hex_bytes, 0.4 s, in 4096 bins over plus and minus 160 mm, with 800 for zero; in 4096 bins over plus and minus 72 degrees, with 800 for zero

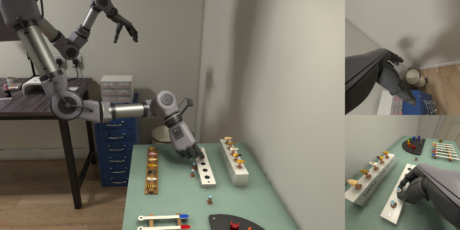R 106 499 753, 53 83 18, 14 12 -98, 0, tips 14 37 124, 21 58 126, 5 44 66, -12 41 59, -27 39 53. L -249 215 1418, 0 100 0, -87 0 -50, 96, tips 15 12 123, 26 -105 124, 5 -106 125, -16 -106 122, -40 -102 103. Base. Camera 1331, 1 42 91, 100 -2 0

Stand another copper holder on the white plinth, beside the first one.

8068007F9800800800E968117A280280F8578048008078147FE7F98107FC7F4813800800800800800800000800800800800800800800800800800800800800800800800800800
